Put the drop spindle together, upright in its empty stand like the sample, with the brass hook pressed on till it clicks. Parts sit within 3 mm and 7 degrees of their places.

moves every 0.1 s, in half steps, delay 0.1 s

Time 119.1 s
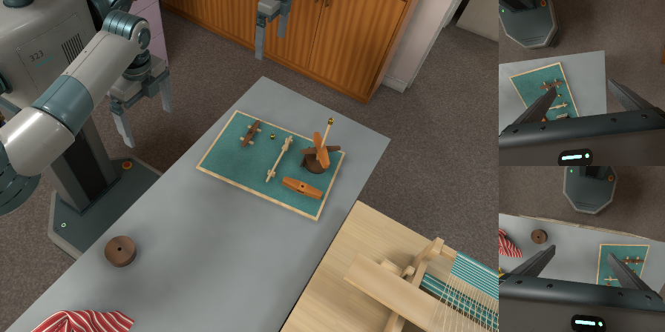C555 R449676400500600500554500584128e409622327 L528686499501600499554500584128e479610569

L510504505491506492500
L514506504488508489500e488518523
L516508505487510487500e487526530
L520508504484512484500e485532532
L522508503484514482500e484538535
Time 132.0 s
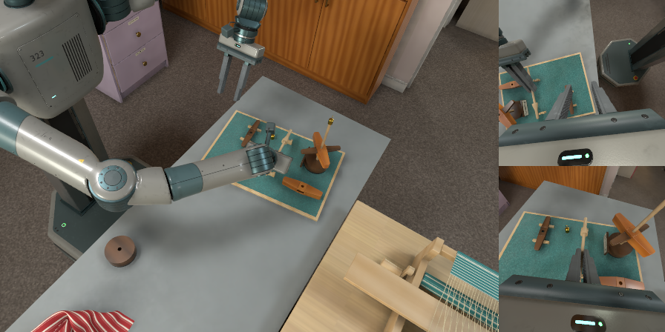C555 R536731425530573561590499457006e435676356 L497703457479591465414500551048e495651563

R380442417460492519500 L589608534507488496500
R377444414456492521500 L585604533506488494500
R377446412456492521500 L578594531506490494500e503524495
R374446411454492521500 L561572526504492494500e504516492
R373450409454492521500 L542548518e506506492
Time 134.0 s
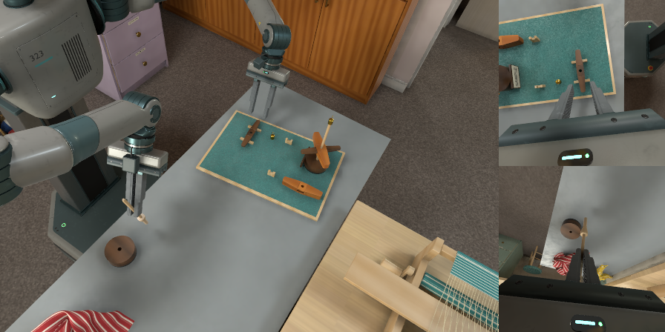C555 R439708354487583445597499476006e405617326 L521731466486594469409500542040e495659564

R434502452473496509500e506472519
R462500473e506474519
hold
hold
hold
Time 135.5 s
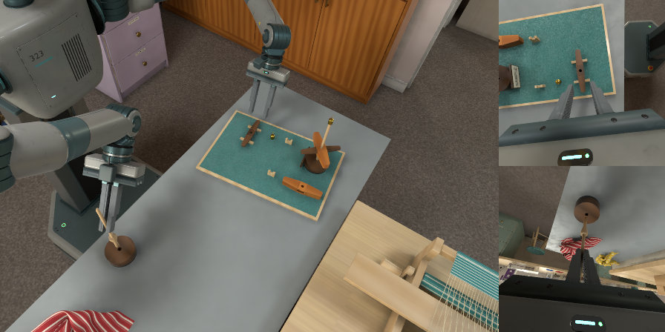C555 R426708344484571431598501479006e405613328 L521731466486594469409500542040e495659564

R496520499499500498500
R497524499
R497524499
R497518499
R497512499
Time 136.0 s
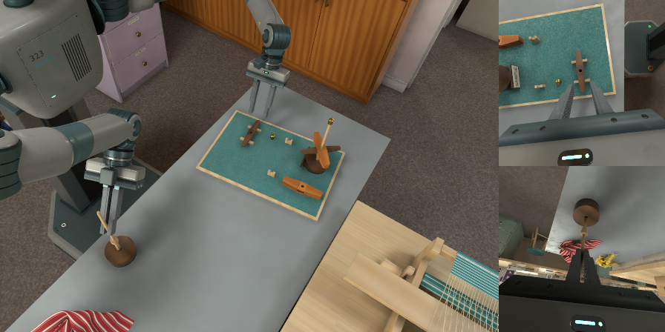C555 R426712344485570431598499478006e407616328 L521731466486594469409500542040e495659564

hold
R498504501
hold
hold
R497498499
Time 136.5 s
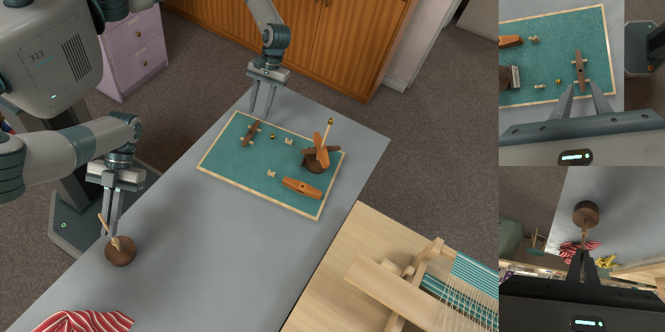C555 R426714344485571431598499478006e408618328 L521731466486594469409500542040e495659564

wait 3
R496498499
hold
hold
R497502499
R497506499
R497514499
R497518499
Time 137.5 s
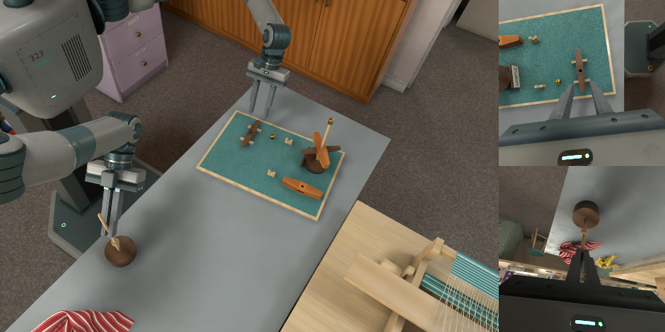C555 R426715344485571431598499479006e407618327 L521731466486594469409500542040e495659564

R497518499
R497514499499500498500
R496510499
hold
hold
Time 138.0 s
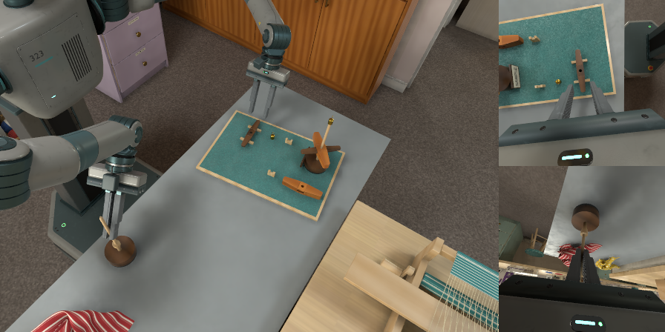C555 R426718344485571431598499478006e409621327 L521731466486594469409500542040e495659564

hold
hold
R498498501500500500534
hold
hold
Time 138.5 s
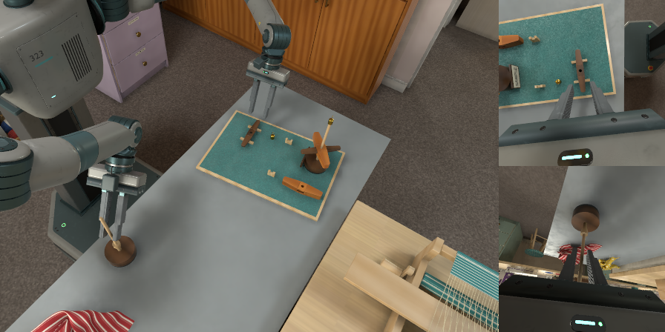C555 R426718344486571431598499478038e409621327 L521731466486594469409500542040e495659564

R497498499
hold
hold
hold
hold
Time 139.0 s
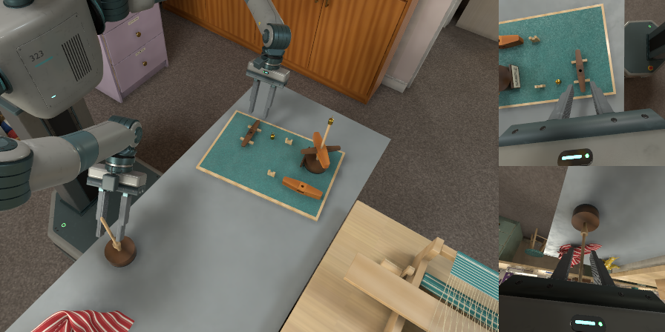C555 R426718344486571431598499479040e409621327 L521731466486594469409500542040e495659564

hold
hold
R499490509
R502480518
R511462541502502499500
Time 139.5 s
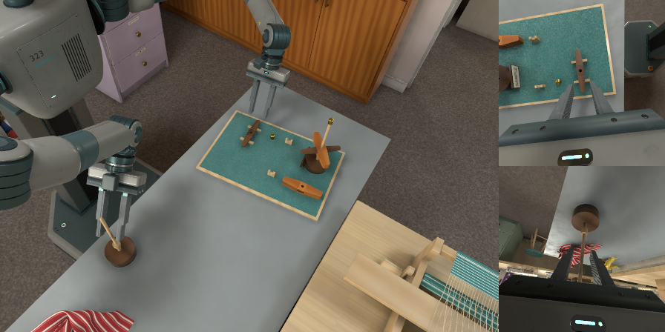C555 R426717345486571431598499478040e409621327 L521731466486594469409500542040e495659564

R519450559504506501508
R541458567512516498500e523472537
R560476567520526496500
R574498558527534491500
R578512552530538490500
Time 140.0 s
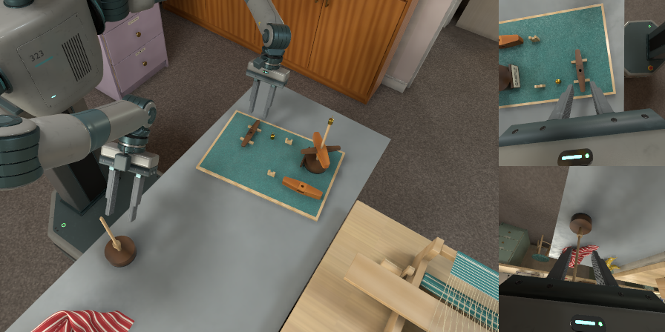C555 R434710356480575437595499469048e412616333 L521731466486594469409500542040e495659564

R581518547529538486500
R583520547529538484500
R583520547528538482500
R584520546527538481500
R584520546527540481500e515534501
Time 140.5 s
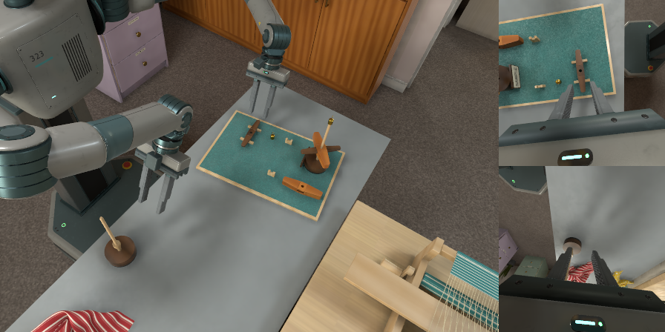C555 R451714366474588460583500445048e416621334 L521731466486594469409500542040e495659564

R586520545525540479500e516532505
R586520545524540477500e516532505
R588518545521538474500
R588518545521538474500
R590516544520538472500
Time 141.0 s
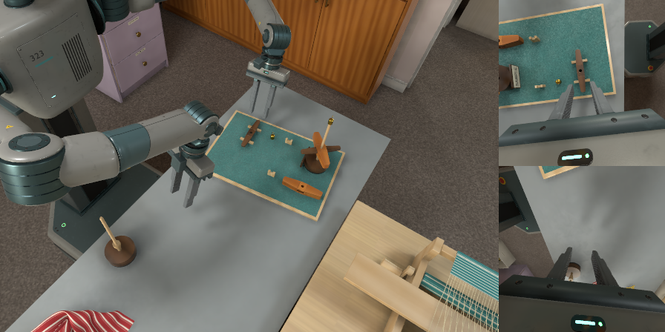C555 R469718375479596482565500424048e419628335 L521731466486594469409500542040e495659564

R590516542518538471500
R591516542517540469500
R591516542515540470500
R591516542515540470500
R593516541513538468500
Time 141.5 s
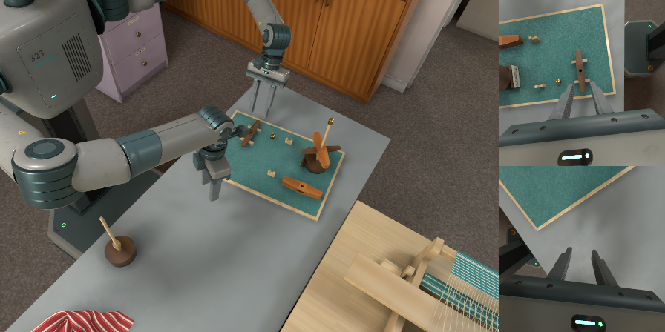C555 R488722384495600498541500409048e422634337 L521731466486594469409500542040e495659564

R595514539510538467500
R594514537508538466500e524516528
R594512537506540467500e526512534
R592512537506540467500e529514539
R594512537503540465500e531514544
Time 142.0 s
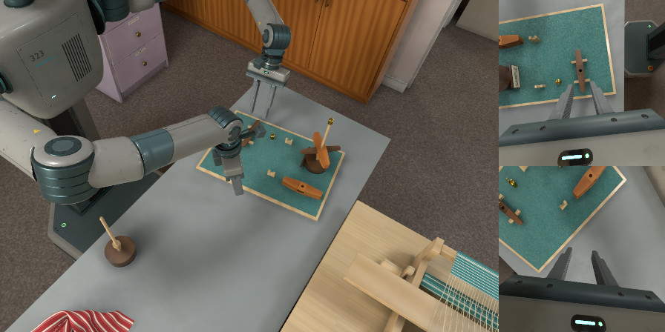C555 R507725391517599503515500401048e427638342 L521731466486594469409500542040e495659564

R593512535501538466500
R593512533499538465500
R593510533497538465500
R591510533495540466500
R590510532493540466500
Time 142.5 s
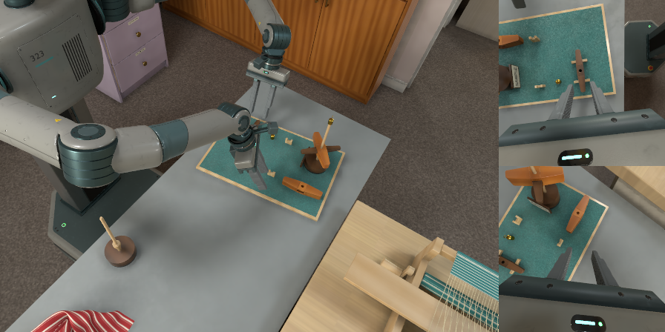C555 R525728397537593496490500400048e434640352 L521731466486594469409500542040e495659564

R590510530491540467500
R582508526492536469500
R573506524491532471500
R554502518493524477500
R538500513493518484500
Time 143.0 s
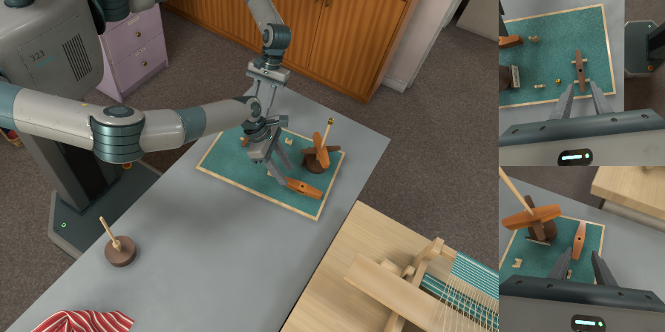C555 R544730404553582479463500407048e442646369 L521731466486594469409500542040e495659564

hold
hold
hold
hold
hold
R497506499 L497506499
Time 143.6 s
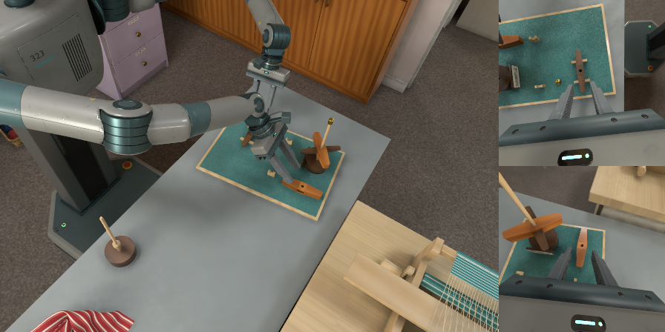C555 R548731405555579474457500410048e444648376 L521731466486594469409500542040e495659563

R497516499 L497516499
R497534499 L497532499
R498546501499500498500 L498546501498502501500
R496552501 L498552501
R496550501 L498550501
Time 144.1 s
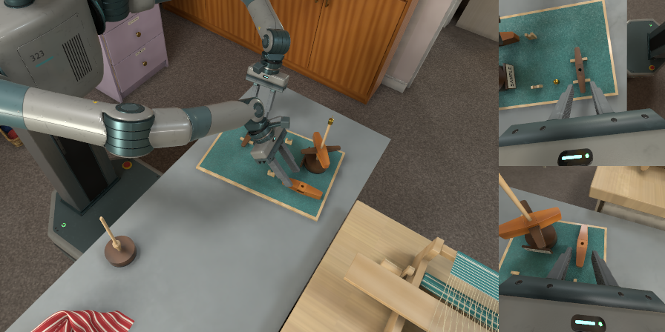C555 R548735405556579474457500410048e445651377 L521736466485594469410500543040e495660563

R496538501 L496538501
R496526499 L497526499
R497512499
L497504499
hold
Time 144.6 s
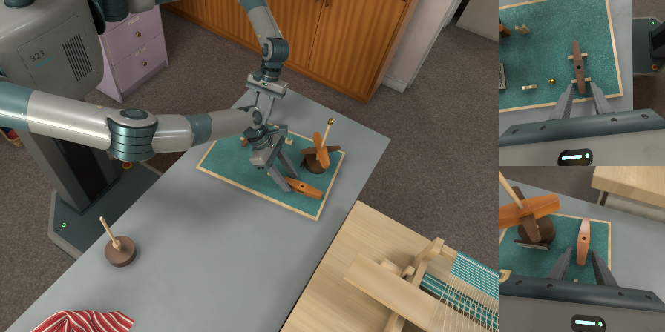C555 R548743405556578473457500410048e445657378 L521744466485594469410500543040e495663562

R496498501500500500460 L496498499502500499460
R496498499500500500460
R496498499500500500460
R496498499500500500490
R496498499500500500490
R497498499500500500490
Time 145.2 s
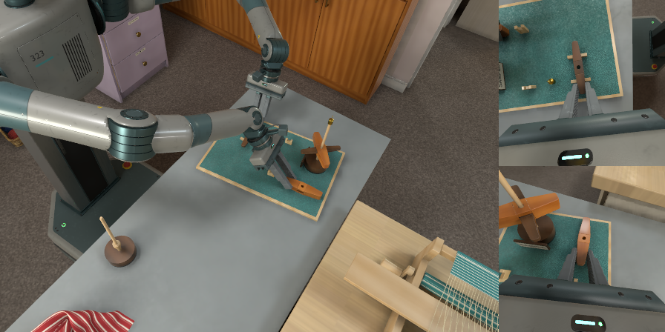C555 R548743405556578473457500410025e445657378 L521744466485594469410500543017e495663562

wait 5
R496484501e502490508 L498480501
R496468499 L499460498497498499500e499488503
R493436498500498500500 L496430487496492499500e501474502
R485412492500494500500 L492412469494486502500e504470499
R465414478503482501500 L485426442489474504500
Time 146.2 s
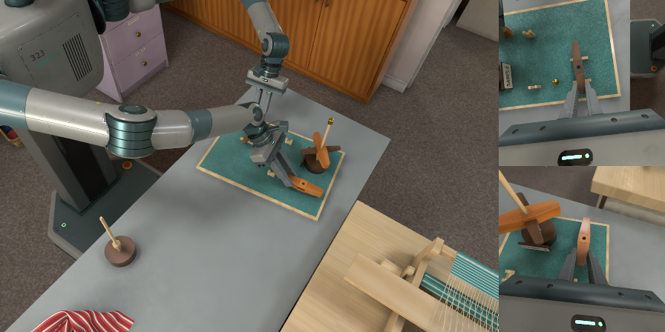C555 R548738405556579474458500409025e445653378 L521737465486594468409501541017e495661563

R443428462503468501500 L480452414485466505500
R428450446501456502500 L477478398481458506500
R418464443500450500500 L475490390478456505500
R414470444500448500500e425456367 L477494390478454503500
R413472446503448501500e419458375 L477494392477454501500
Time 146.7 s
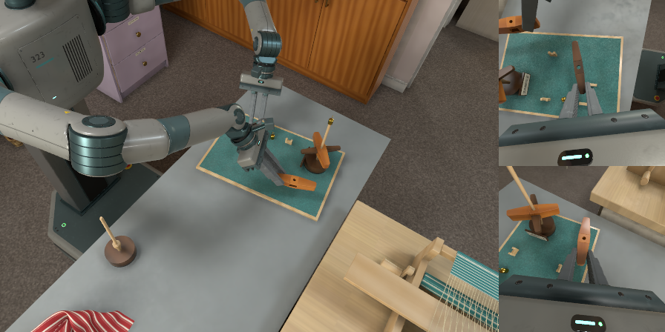C555 R536726397561579488481500402025e436640357 L518730448493589455401500517017e497660559

R412472444501448502500 L477494392477454499500
R412474444501450502500 L477494392477454499500
R417476445500452500500 L480494393476456497500
R423478451502456499500e423470424 L482492399478458497500
R441482462502464499500 L483492417482464497500
